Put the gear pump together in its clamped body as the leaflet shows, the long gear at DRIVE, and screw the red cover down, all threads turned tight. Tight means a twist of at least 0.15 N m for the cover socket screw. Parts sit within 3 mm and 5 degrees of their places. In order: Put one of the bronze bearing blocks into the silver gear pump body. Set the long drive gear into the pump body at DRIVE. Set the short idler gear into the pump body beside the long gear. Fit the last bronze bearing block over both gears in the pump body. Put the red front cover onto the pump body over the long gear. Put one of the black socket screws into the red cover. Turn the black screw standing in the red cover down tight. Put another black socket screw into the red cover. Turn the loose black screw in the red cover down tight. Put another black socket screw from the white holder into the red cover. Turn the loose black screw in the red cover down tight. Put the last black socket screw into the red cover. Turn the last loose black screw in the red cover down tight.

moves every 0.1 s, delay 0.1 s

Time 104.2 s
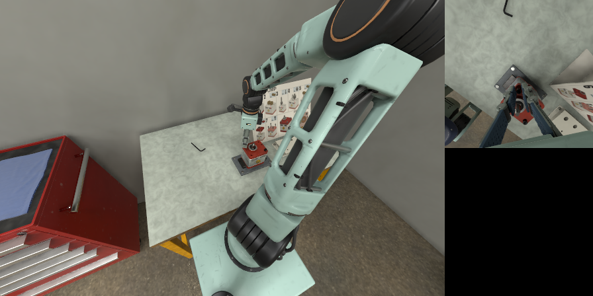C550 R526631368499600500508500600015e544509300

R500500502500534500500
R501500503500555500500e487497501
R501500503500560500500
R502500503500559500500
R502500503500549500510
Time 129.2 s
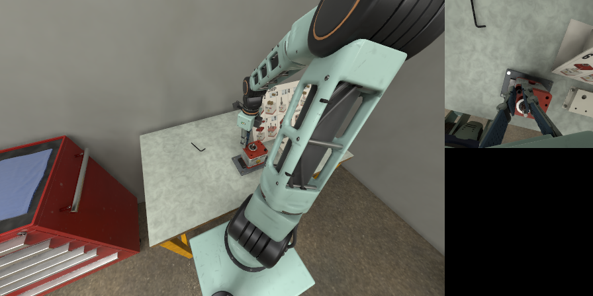C550 R526632368499600500548501587017e539508301

R499500497500449500483
R500501500500491500500
R500501502500534500500e494498502
R501501503500555500500
R502501503500560500500
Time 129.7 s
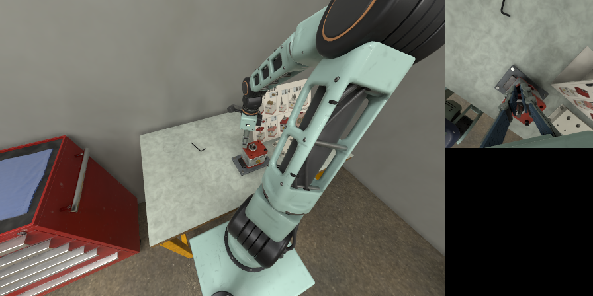C550 R526632368499600500531501595011e542508301

R502501503500560500500
R502500502500551500510
R501500501500509500506
R499500500500466500500e509502500
R499500498500446500500
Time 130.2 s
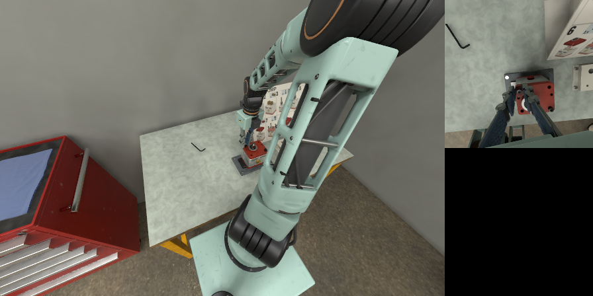C550 R526633369499600500581501559017e537507301

R498500497500440500500
R498501497500440500500
R499500497501449500483e515503498
R500500499500491500500
R501500502500535500500
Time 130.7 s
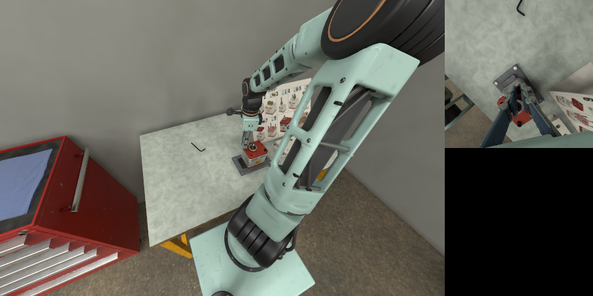C550 R526633368499600500497500600011e544509300

R501500503500556500500
R502500503500559500500
R502500503500558500500
R503500502500554499500
R502500502500535499500
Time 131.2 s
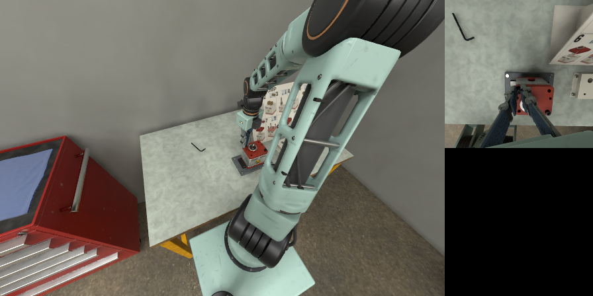C550 R526633369499600500584501555010e538507301

R501500501500512500500
hold
hold
R499500500500480500510e507502499
R498499500500461500506
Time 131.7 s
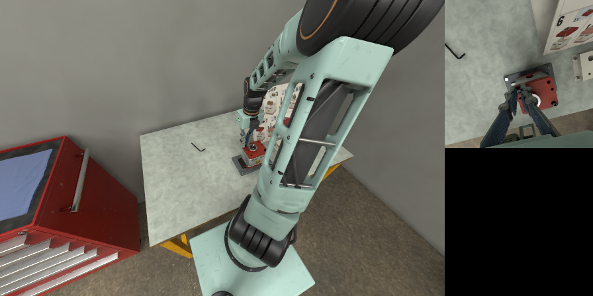C550 R527633369499600500592501540010e536507302

R498499499500454500500
R498501498500453500500
R499501497500453500500
R499501497500457500500
R499500498500473500500e509502499
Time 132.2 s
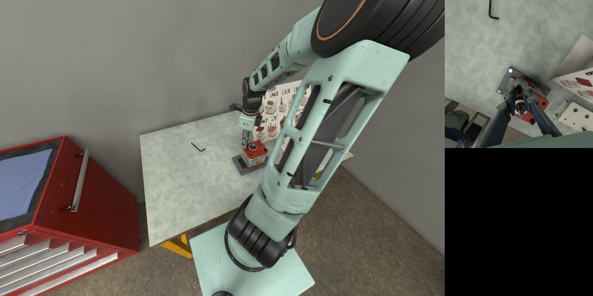C550 R526632368500600500529500596017e540508301

R500500499500490500483
hold
hold
R500500501500501500500
hold
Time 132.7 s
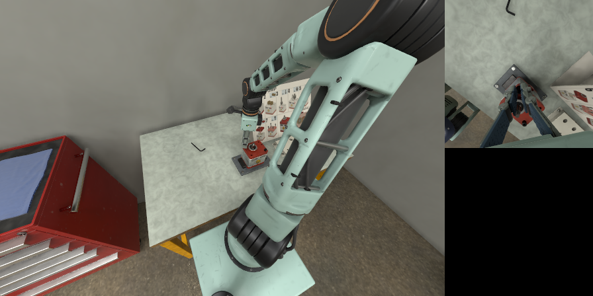C550 R526633368500600500514500599011e543508301

hold
hold
hold
R500500502500519500500
R500500503500539500500
R501500503500546500500
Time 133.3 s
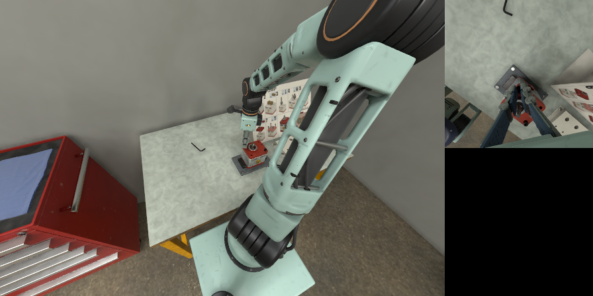C550 R526633368500600500525501597010e542508301

R501500503500546500500
R502500503500548500500
R502500502501544500500
R502500501501528500500
R501500500500511500500
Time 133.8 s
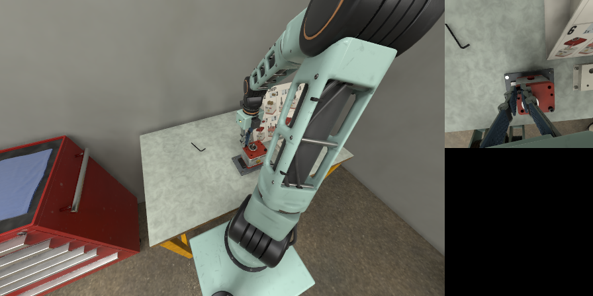C550 R526633369499600500589501546012e536507301

R501500500
hold
R501500500500500500510
R501500500500500500505
hold
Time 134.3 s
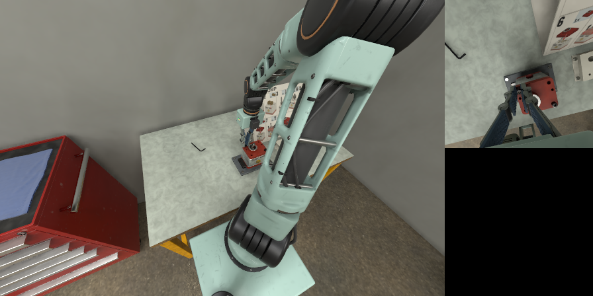C550 R527633369499600500593501538013e536507301

hold
hold
hold
R500493500
R501485501
R507473502500497500500
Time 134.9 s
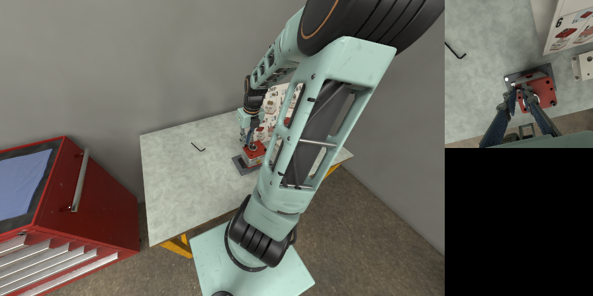C550 R527631369499600500593501537017e535507301

R516467504500494500500
R529470507500490500500
R540477510499487500510e515502497
R548488511499484500500
R550497512500482500500
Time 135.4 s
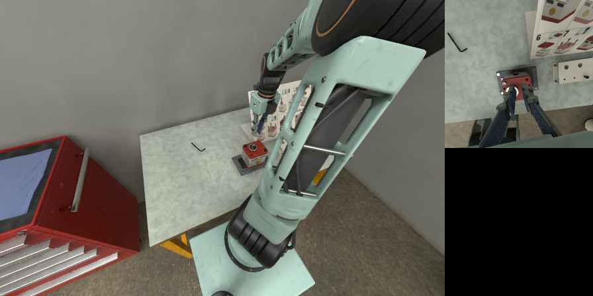C550 R541616373499600499585501553021e537505295

R549503512500481500500
R548506512500480499500
R546510511500480499500
R546512511501480499500
R546514511501480499500
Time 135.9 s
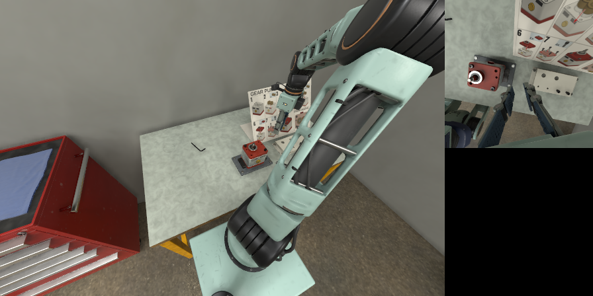C550 R567619380499600499560501580027e551511301

R546516511500480499500e532521511
R545518511500481500500
R545520511501481500500
R543523510501483499500
R541525511501485499500
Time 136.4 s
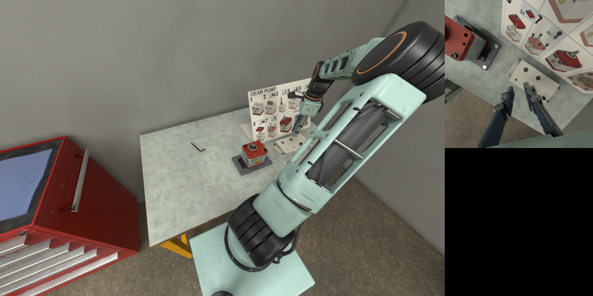C550 R592629386498600499528501596027e568524308

R540528510501488499500
R535529508501492499500
R524529506501496499500
R514527504
R505518503
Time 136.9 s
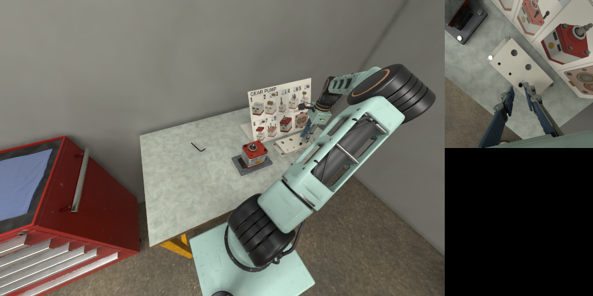C550 R610644390499600500512501599027e579540314

R501511501
R500505500
hold
hold
R500504500500499500500
R500509500
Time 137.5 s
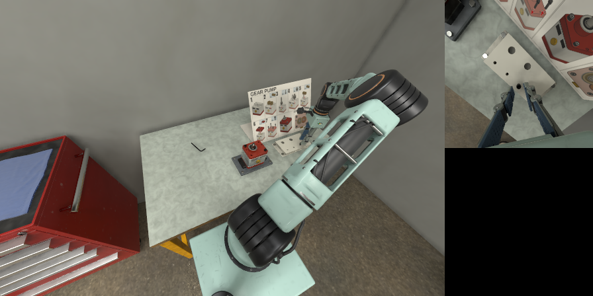C550 R611649390500600500512500599027e581543316

R500511500
R499508500
R500504500
R500501500
hold
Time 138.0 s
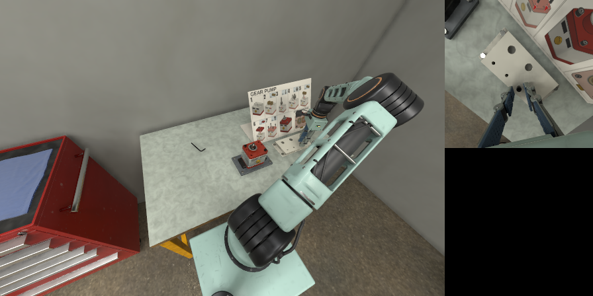C550 R611653390499600500511500599027e581545317

R500500500500500500473
hold
hold
hold
hold
